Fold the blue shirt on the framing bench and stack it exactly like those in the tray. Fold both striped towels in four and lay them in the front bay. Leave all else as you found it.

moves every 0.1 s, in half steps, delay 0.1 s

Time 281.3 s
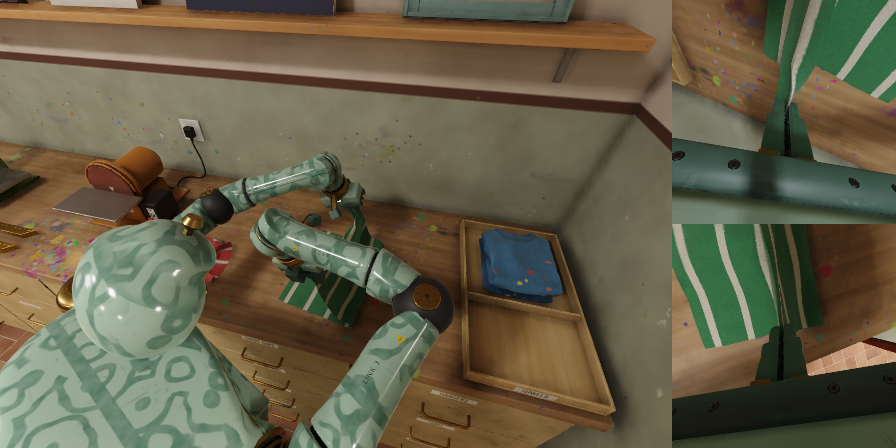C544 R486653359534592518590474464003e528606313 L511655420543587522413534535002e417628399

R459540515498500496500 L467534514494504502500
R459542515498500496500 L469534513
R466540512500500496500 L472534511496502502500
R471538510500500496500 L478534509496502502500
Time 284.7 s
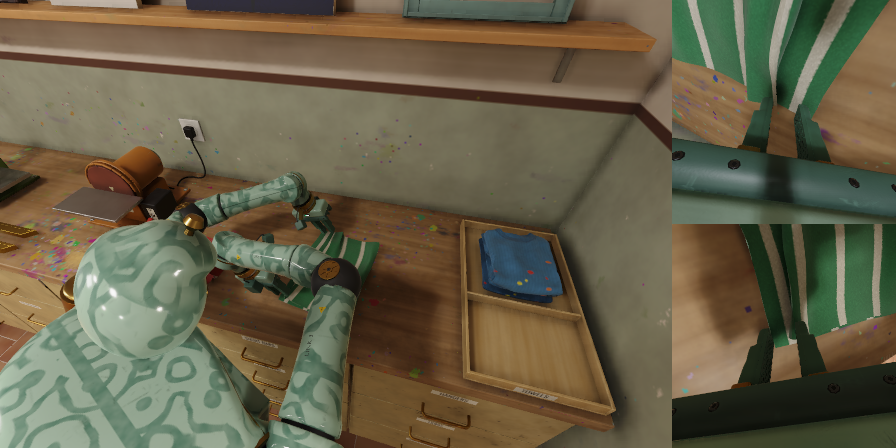C544 R459680370546588508584459465025e495617331 L487681430546588509416540535025e394643403

R475484513501496497500e481538506 L471488510
R478486509502498499500e488570507 L474488511
R486492503501502502500e494558502 L485492506
Re498528501
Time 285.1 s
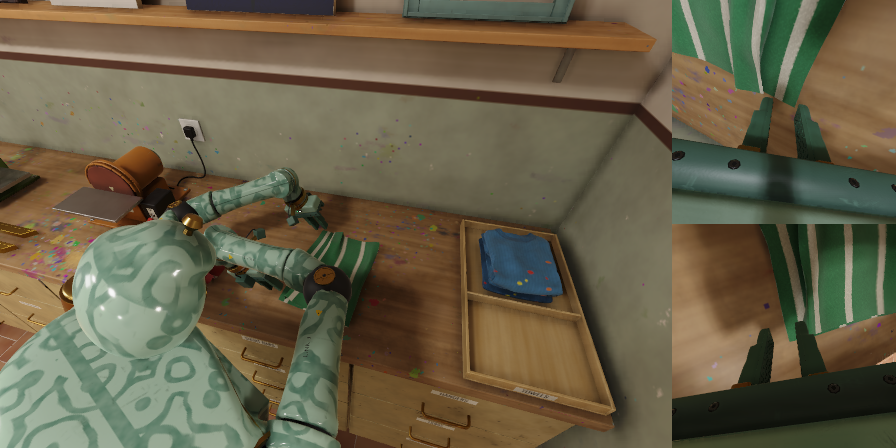C544 R454678372546588509585460465025e492624332 L481679432546588509416540535025e389643404

hold
L498500496
hold
hold
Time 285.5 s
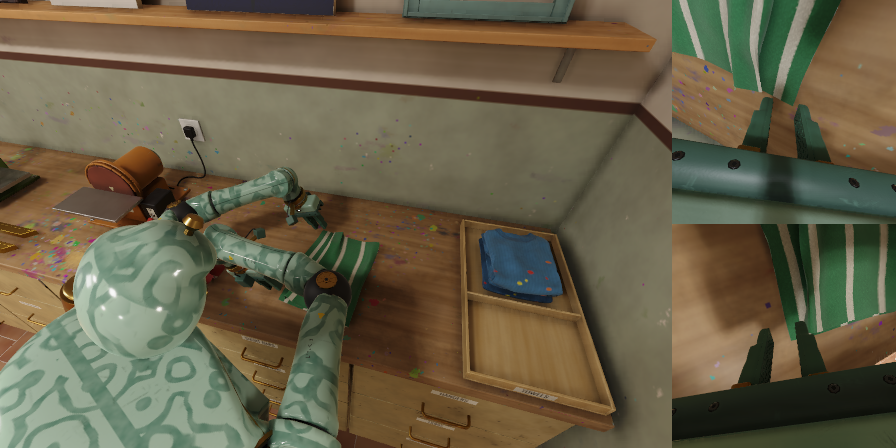C544 R454678372546589509585460465025e491627332 L481678432546588509416540535025e389642404

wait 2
R512486493499492507503 L497484499498498501503
R524470486497484514504e558480489 L493470499499496503504
R534460482497480519500e575472482 L493460499500494504500
R534460482495478519500e571472479 L490462497500492506500
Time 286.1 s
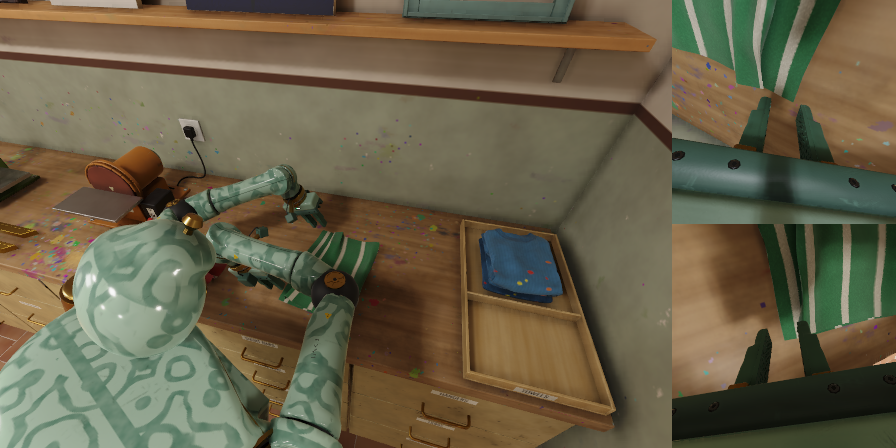C544 R456675371541591510588464470029e497626331 L480676432545589509415540534029e389641405

R532462483495478519500e571476473 L490462497499492507500
R532464483495478519503e568478470 L490464496498492505503
R535474481495476515500e563482470 L490472487495486504500
R538488482496474510500e561486469 L487486475491480504500
